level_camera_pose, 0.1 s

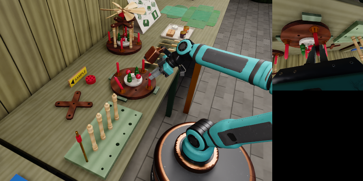R 79 636 786, -71 71 3, -4 0 -100, 13. Camera 742, 0 68 73, 100 0 0
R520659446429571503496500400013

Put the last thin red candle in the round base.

R520663446429571503496500400008
